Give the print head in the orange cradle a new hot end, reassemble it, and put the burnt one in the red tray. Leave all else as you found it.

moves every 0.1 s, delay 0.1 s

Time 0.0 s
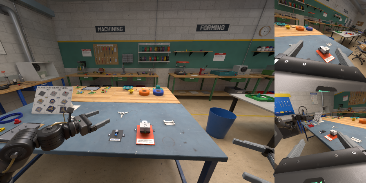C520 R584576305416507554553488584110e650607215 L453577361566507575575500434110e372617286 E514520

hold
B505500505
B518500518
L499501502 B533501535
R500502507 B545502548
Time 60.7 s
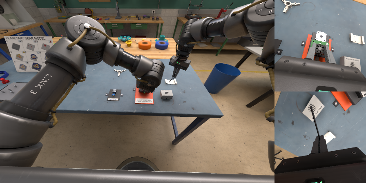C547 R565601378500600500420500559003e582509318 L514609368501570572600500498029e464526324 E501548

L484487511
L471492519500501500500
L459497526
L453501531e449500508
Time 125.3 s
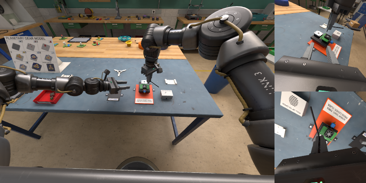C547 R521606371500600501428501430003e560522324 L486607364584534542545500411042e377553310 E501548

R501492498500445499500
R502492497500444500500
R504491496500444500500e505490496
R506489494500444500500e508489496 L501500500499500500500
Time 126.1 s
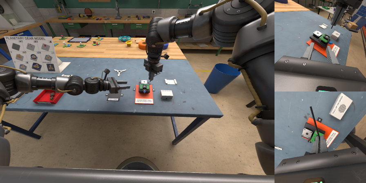C547 R524599368500600500569500428003e562510319 L487606363585534539544492411042e377553311 E501548

R511494489500443500500e516491495 L513487495465502486500
R512496488500443500500e516491495 L515485495463503485500
R512496488500444500500e515490494 L515484494462503485500
R511496489499443500500e515492495 L514484494461503484500
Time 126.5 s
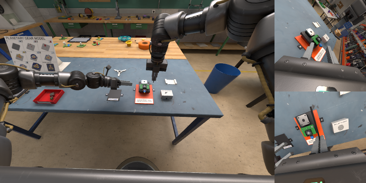C547 R528596364500600501600500499003e568506317 L492601361593530521535446424042e379553312 E501548

R510497490500443499500e513495496 L513484495461503484500
R508498492500443499500e510495496 L514485496462503484486
R506498494500444500500e508498498 L520486496464503485500
R505498495499446500500e505496497 L525489497468502487475
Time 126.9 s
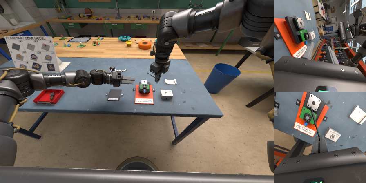C547 R532595360500600501570499572003e574503315 L497594359599515503515408464042e383561315 E501548

R505499495499453500500e505498498 L526493498477501491500
R505499496500462500500e506499499 L521496499486501494500
R503499497500478500500e505500500 L511498500494500497500
L504500499
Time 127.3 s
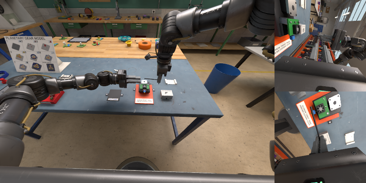C547 R534595358500600500510500600003e576502315 L507591358600501498501400498017e390570318 E501548

hold
L500500499500500500500
L500500500
hold
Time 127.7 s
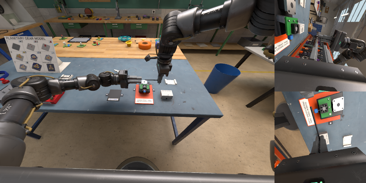C547 R535595358500600500503500600003e577502315 L508591358600500498500400500017e391571318 E501548

hold
L505500500
L510500499
L518500499
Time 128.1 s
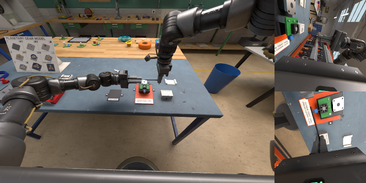C547 R535595358500600500503500600003e577502315 L509591358600500498500400500017e391571318 E501548

L522501499500501499500
L520501500
L515500500500500500496
L508499500
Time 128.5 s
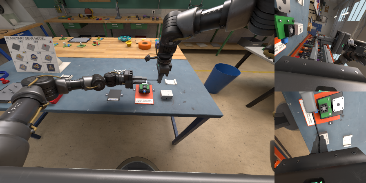C547 R535595358500600500503500600003e576502315 L516592358600499497499400500017e397573321 E501548

L503499499
hold
hold
L500500500500500500487
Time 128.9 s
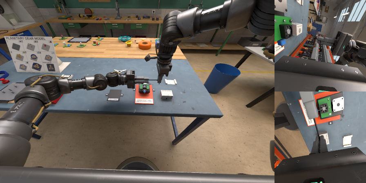C547 R535595358500600500503500600003e577502315 L519591358600499497499400500013e399573322 E501548

hold
hold
hold
hold
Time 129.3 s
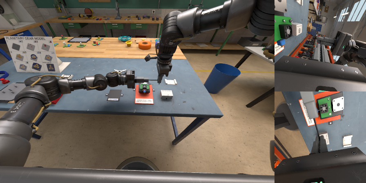C547 R535595358500600500503500600003e577502315 L519591358600499497499400500004e398573321 E501548

hold
R500499500500500500514
hold
hold
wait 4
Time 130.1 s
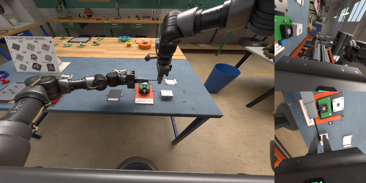C547 R535595358500600500503500600017e577502315 L519592358600499497499400500004e398573321 E501548

hold
R500500500500500502500
R498500500501500505500
R496500500501500510500
R495499500501500517500
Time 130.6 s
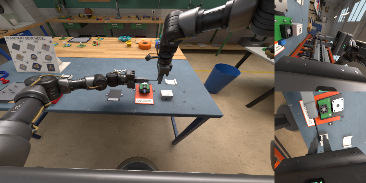C547 R534595358497600501503499600017e579503315 L519591358600499497499400500004e399573321 E501548

R494499500500500522500 L501500500504500500500
R493498500500500525500 L501500500510500500500
R492497500501500526500 L501499500520500499500
R491495500501500527500 L500500500532500499500
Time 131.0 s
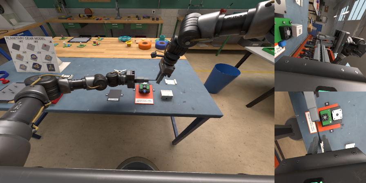C547 R531594358470595501503500600017e597510314 L519591358600500497499400494004e398573322 E501548

R491494500501500526500 L500500500541500498500
R493495500501500524500 L500500500547500498500e503487504
R494496500501500520500 L500500500550500498500
R496497500500500515500 L500500500550500498500
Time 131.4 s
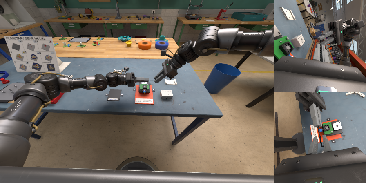C547 R528592358438578502503500600017e615523311 L519591358600499497498418443004e399569323 E501548

R497498500500500509500 L500500499548500498500
L499499500546499498500
R499499500500500501497 L499499500538499499500e504489503
L500500499528500499500
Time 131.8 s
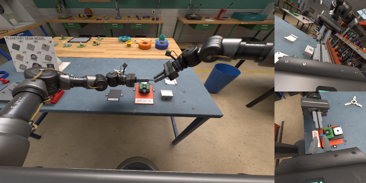C547 R527591358427569502503500600017e621530309 L519591358600499497497473404004e401565324 E501548

L500500499516501500500
R500501500500500500486 L500500500507500500500
L500499500
R499500499
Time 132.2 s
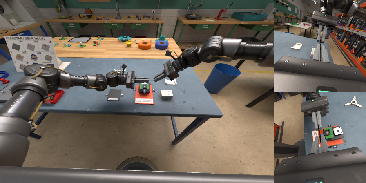C547 R527591358427568502503500600004e621530309 L519591358600500497497500400004e402563325 E501548

hold
hold
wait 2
L500500500500500500514
hold
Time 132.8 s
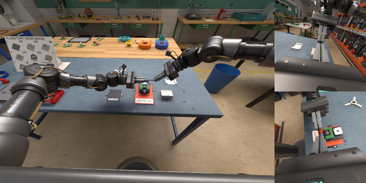C547 R527591358427568502503500600003e621530309 L519591358600500497497500400004e402563325 E501548

hold
hold
L497500500
L490500500
